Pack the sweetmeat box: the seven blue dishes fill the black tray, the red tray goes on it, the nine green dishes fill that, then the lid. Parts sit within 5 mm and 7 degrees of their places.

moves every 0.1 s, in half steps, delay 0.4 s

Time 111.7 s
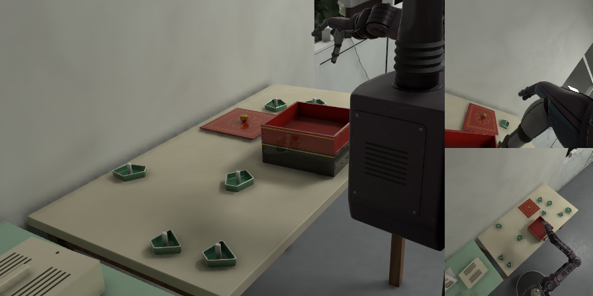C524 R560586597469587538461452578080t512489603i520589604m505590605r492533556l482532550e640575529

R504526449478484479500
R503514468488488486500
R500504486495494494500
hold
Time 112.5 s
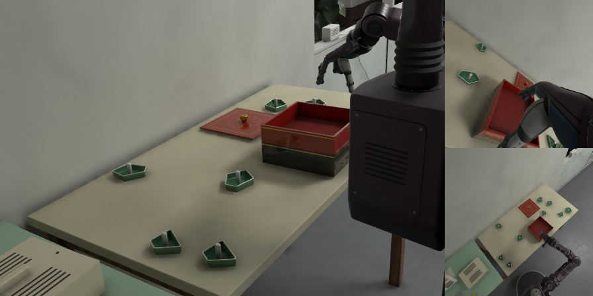C524 R562600576496600504436494576080t512489603i520589604m505590605r492533556l482532550e639574530

R497502500
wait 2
R497500498t500502501i500499501m500499500
R484506491t500517501i500488501m500488500
R467512481500498500500t500516501i500487501
R440522467500494500500t501510500i500488500m500489500
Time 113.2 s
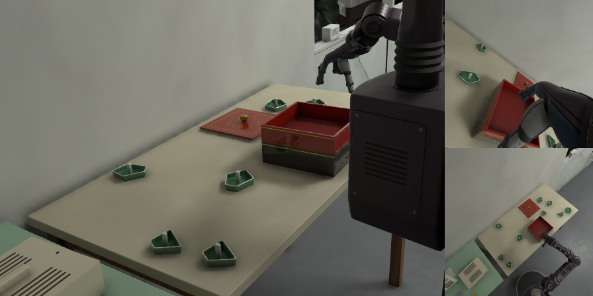C524 R562601576496600504436494577080t512489603i520589604m505590605r492533556l482532550e639574530

R419532455500492500500t501505500i500489500m500488500
R401540442500490500500t500507499i500489500m500488500
R394546432500488500500t500502498i500489500m500488500e431482539
R394548425500488500500t500507499i500488500m500488500e421484539
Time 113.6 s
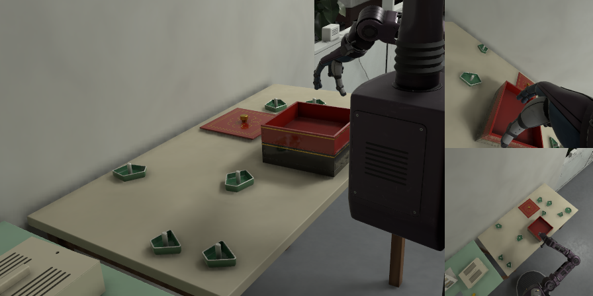C524 R555603572496600504434494575060t512504606i520576605m505578605r492533556l482532550e635573532

R398546422500488500500t500509500i500495500m500489500e410490537
R401548415499488502500t500511500i500494500m500494500e401496532
R406548411499488502500t500510500m500496500
R411548405500488500500t500509498i500492498m500494498r500500499l500500499
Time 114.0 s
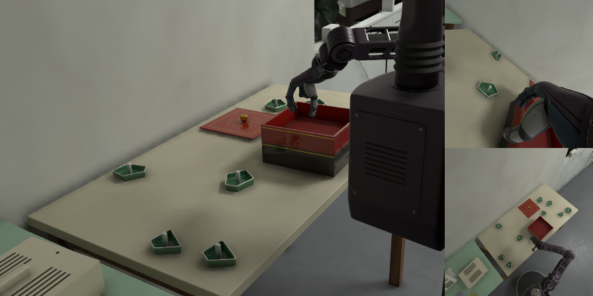C524 R534613559497600504429495570039t513510605i520561606m505563606r492533556l482532550e620570541

R416548401502488501500t500503500i500499500m500499500
R421546397502488501500t501509498i499495499m500496499e381520501
R426548393499488502500t502518494i499492498m499492497r500500498l500500498e383520492
R430548391499488502500t500499500i500502500m500502500r500500501l500500501e376500478
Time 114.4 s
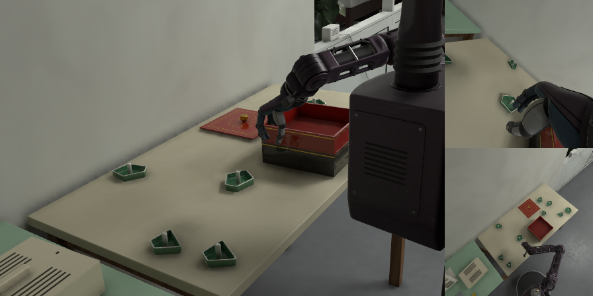C524 R514623540497600503423495563019t513522604i520554605m505554605r492533556l482532550e597571546

R435548388500488500500t499492502r500500501l500500501e370484466
R442546385500488500500e368482450
R450546388500488500500e380490441
R461548406500490500500e406512445
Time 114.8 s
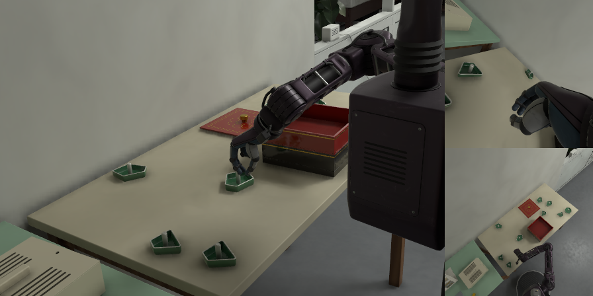C524 R498634518496600503418495557002t514534601i519549604m505549603r492533554l482532549e571574545

R470544425500492500500e430532453
R482536453e459532471
R493526475
R500514490
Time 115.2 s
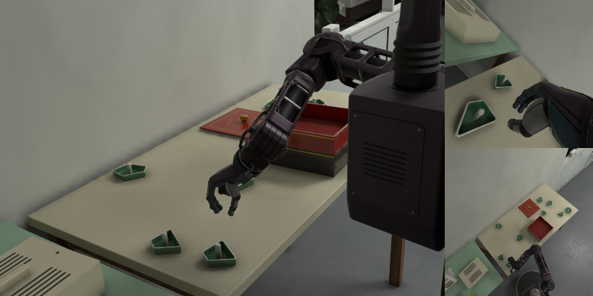C524 R487644495496600503413495549019t513524604i520555605m505555605r492533555l482532550e545572533

hold
hold
hold
hold
